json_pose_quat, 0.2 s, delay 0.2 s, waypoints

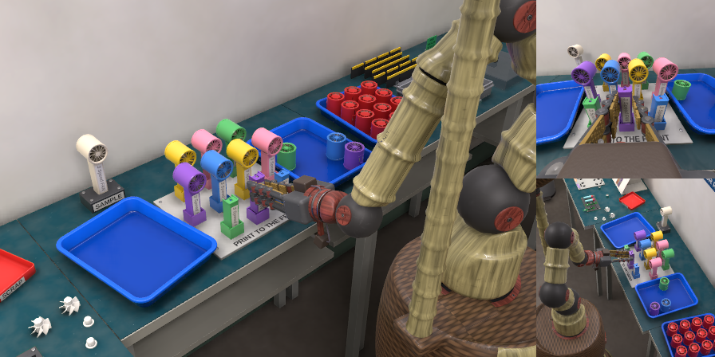R 360 307 898, 93 21 -31, 22 -98 0, 24. Base. Camera -565 781 1660, 72 -38 -58, -47 -88 -1
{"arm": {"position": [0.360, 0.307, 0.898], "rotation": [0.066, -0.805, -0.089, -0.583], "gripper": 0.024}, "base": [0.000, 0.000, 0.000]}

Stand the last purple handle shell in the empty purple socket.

{"arm": {"position": [0.359, 0.307, 0.876], "rotation": [0.066, -0.806, -0.091, -0.581], "gripper": 0.021}, "base": [0.001, -0.001, 0.000]}
